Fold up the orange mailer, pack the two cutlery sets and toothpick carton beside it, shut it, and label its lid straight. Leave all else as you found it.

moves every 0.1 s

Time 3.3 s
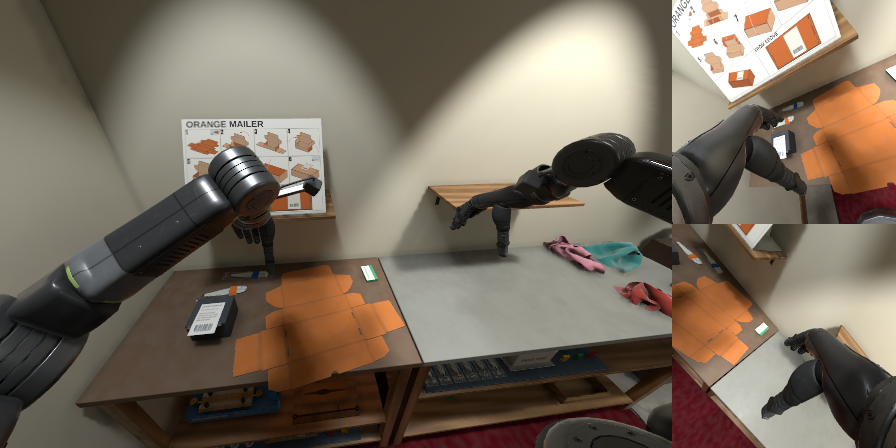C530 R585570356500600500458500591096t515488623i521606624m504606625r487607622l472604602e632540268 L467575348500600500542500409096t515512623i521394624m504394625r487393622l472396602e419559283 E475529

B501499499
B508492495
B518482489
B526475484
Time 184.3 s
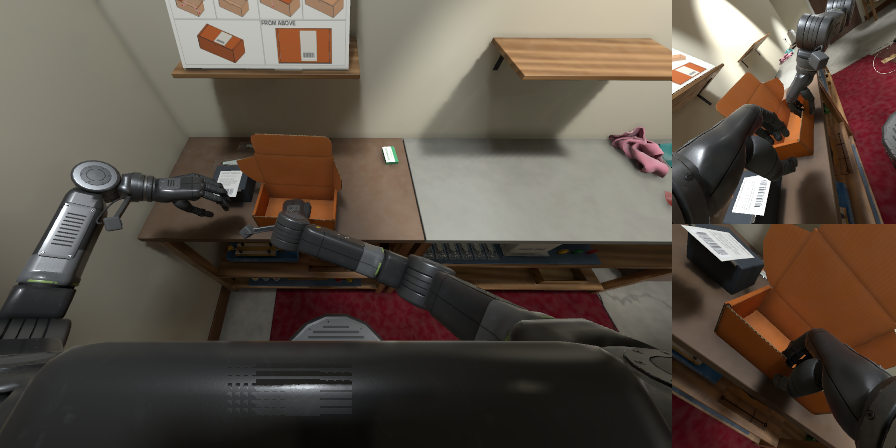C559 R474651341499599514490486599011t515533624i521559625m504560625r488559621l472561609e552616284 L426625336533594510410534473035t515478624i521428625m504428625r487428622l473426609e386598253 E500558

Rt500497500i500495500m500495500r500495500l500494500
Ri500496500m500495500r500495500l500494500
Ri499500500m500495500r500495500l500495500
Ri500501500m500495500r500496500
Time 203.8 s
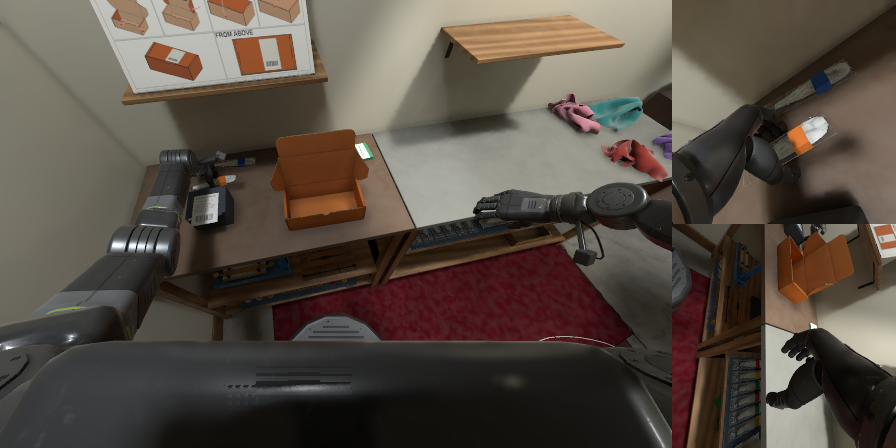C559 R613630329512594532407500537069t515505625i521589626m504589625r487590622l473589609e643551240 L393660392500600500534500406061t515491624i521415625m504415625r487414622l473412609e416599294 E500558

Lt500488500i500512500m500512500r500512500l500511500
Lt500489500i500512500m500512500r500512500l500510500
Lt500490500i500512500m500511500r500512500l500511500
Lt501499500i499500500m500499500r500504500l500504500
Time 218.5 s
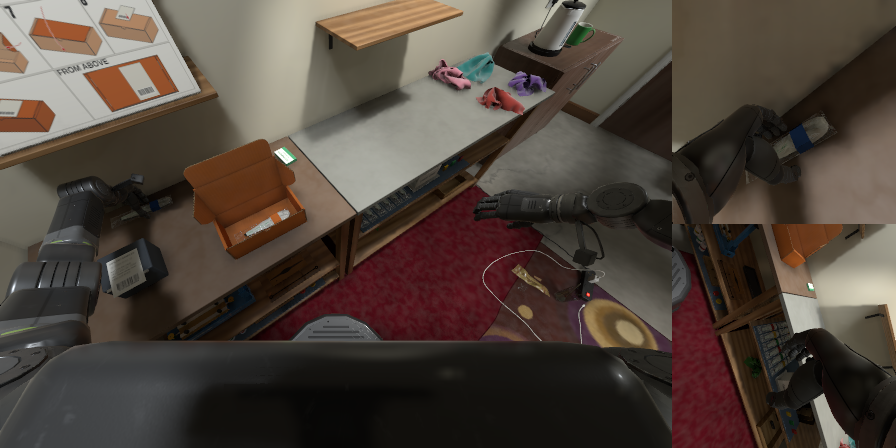C559 R614630329512594532407500537069t515505625i521589626m504589625r487590622l473589609e643551240 L342659362501600499553499415061t515491624i521415626m504415625r487414622l472412609e391594275 E500558

L500508500
hold
hold
hold
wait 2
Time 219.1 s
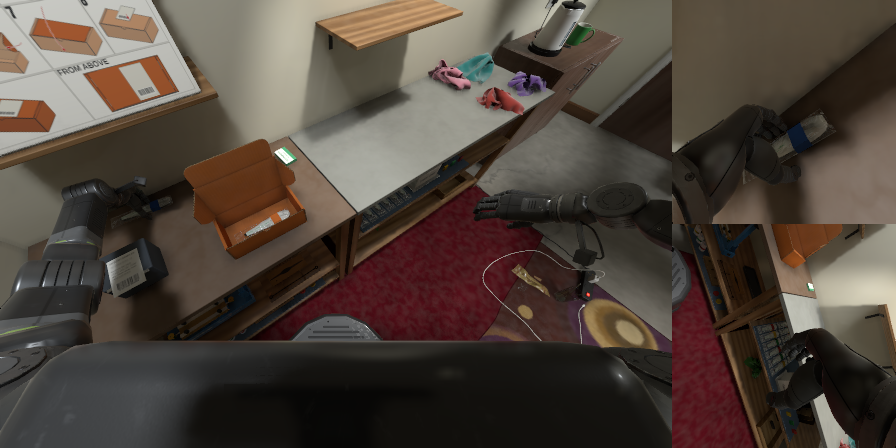C559 R614630329512594532407500537069t515505625i521589626m504589625r487590622l473589609e643551240 L342660362500600500553500415061t515491624i521415626m504415625r487414622l472412609e392594276 E500558

L500501500500501500500
hold
L501501500500500500500
Li500499500
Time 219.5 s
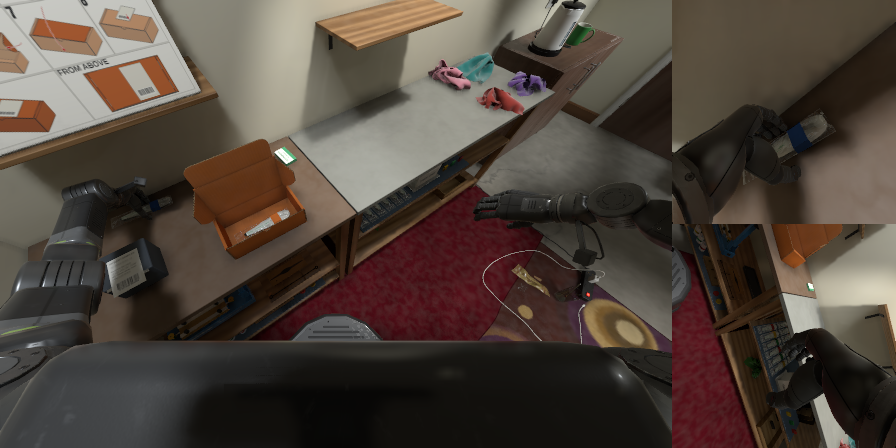C559 R614630329512594532407500537069t515505625i521589626m504589625r487590622l473589609e643551240 L342660362500600500553500415061t515491624i521415626m504415625r487414622l472412609e392594276 E500558

hold
Lt501498500i500502500m500503500r500503500l500502500
L500500500t501492500i500508500m500508500r500508500l500508500
Lt500488500i500512500m500512500r500512500l500511500
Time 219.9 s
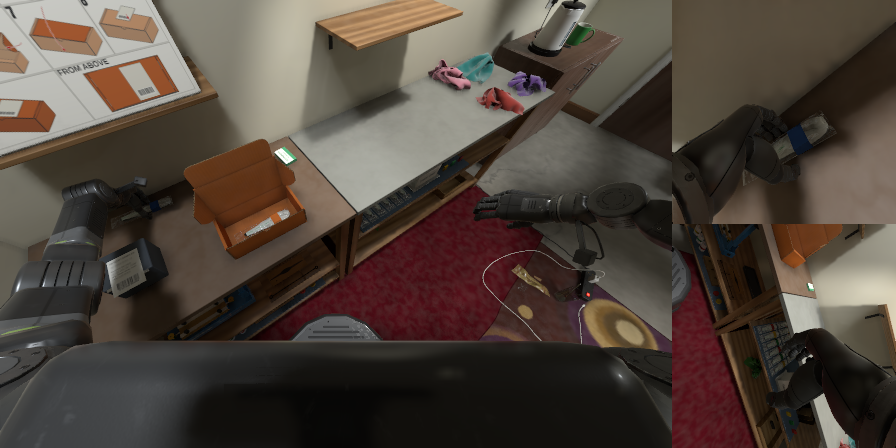C559 R614630329512594532407500537069t515505625i521589626m504589625r487590622l473589609e643551240 L342660362500600500553500415052t515487624i521419626m504420625r487420622l473419610e392595275 E500558

Lt500489500i500512500m500512500r500512500l500510500
Lt500490500i500512500m500511500r500511500l500510500
Lt500499500i500501500m500499500r500503500l500504500
Lt501493499i500501499m500499499r500501500
Lt501488498i500502499
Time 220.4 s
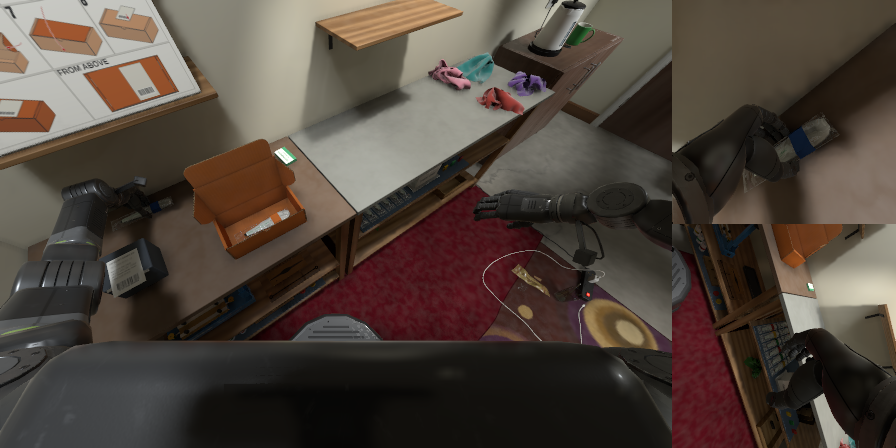C559 R614630329512594532407500537069t515505625i521589626m504589625r487590622l473589609e643551240 L342660362500600500553500415043t515484625i521426626m504426625r487429622l473428610e392594275 E500558

L500496500t501487498i500504499m500502499
L501489500t500487498i500507499m500505499r500502499l500501500
L505480497i500508499l500503500
L513474491
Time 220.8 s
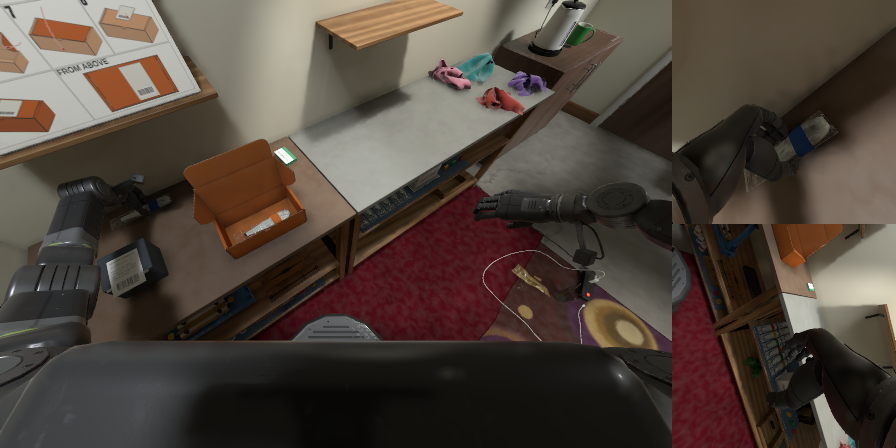C559 R614630329512594532407500537069t515505625i521589626m504589625r487590622l473589609e643551240 L343656362500600500553500415041t516482625i521426626m504426625r487429622l473429610e391595272 E500558

L523472484500499500500
L531472477
L535473472500498499500
L536474471
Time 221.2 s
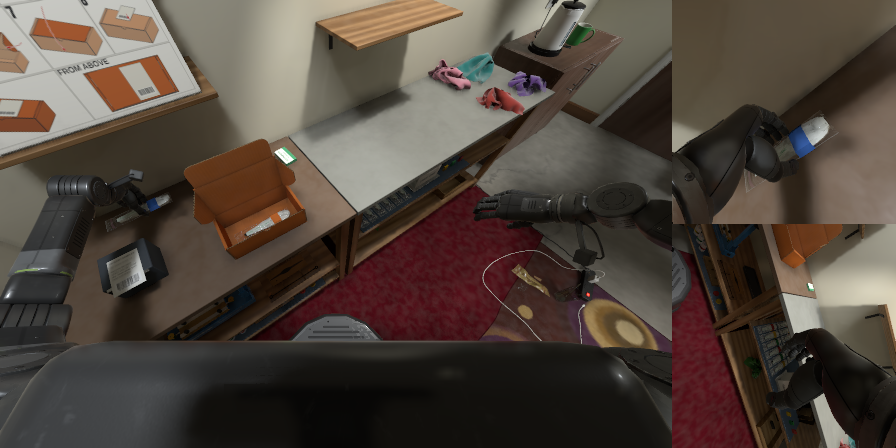C559 R614630329512594532407500537069t515505625i521589626m504589625r487590622l473589609e643551240 L355645353499600500554501416041t515482625i521426626m504426625r487429621l473431610e384596256 E500558

L535478470499499499500
L535483467
L534489464
L534493462
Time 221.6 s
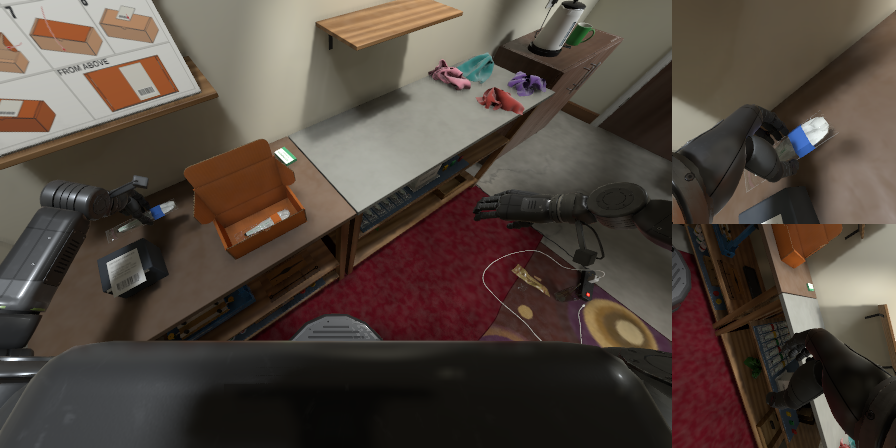C559 R614630329512594532407500537069t515505625i521589626m504589625r487590622l473589609e643551240 L367638342500600500555500416041t515482625i521426626m504426625r487429621l473431610e380593240 E500558

L534496461
L534497461
L534497461
L534497461t499487498r501500500
